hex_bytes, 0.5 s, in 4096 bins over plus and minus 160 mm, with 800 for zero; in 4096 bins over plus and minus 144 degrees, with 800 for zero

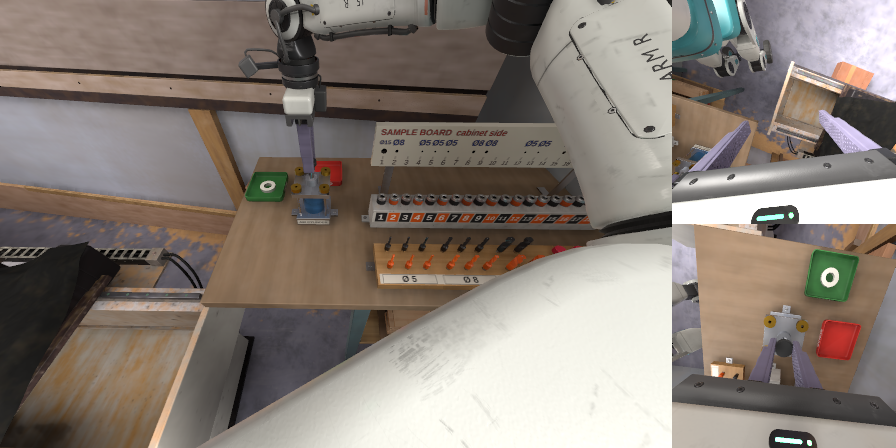R -63 311 450, 0 100 0, 2 0 100, 29. L -384 145 9, 0 100 0, -89 0 -45, 128. Base. Head -26 50. Camera 489, 0 77 64, 100 0 0

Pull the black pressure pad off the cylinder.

8037FF680800800800FFD8008008008008008000008057FF800800800
